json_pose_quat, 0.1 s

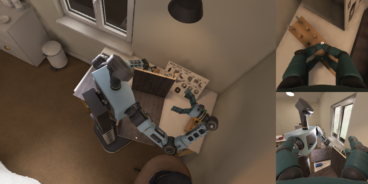R 315 -301 1479, -28 96 0, 96 28 -1, 112, tips 18 -73 127, 19 73 127, -19 73 127, -19 -73 127. L 574 183 810, 34 -22 -91, -54 -84 0, 0, tips 18 6 130, 19 -7 131, -19 -9 131, -19 11 131. Base. Camera -177 -432 2448, 29 29 -91, 82 -57 8
{"right": {"position": [0.315, -0.301, 1.479], "rotation": [0.567, -0.427, -0.564, -0.422], "gripper": 0.112, "thumb": [0.018, -0.073, 0.127], "index": [0.019, 0.073, 0.127], "middle": [-0.019, 0.073, 0.127], "ring": [-0.019, -0.073, 0.127]}, "left": {"position": [0.574, 0.183, 0.810], "rotation": [0.061, 0.938, -0.277, 0.198], "gripper": 0.000, "thumb": [0.018, 0.006, 0.130], "index": [0.019, -0.007, 0.131], "middle": [-0.019, -0.009, 0.131], "ring": [-0.019, 0.011, 0.131]}, "base": [0.000, 0.000, 0.000]}

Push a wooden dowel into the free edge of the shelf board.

{"right": {"thumb": [0.018, -0.074, 0.126]}, "left": {"position": [0.574, 0.183, 0.813], "thumb": [0.018, 0.004, 0.130], "index": [0.019, -0.004, 0.130], "middle": [-0.019, -0.004, 0.129], "ring": [-0.019, 0.005, 0.129]}}
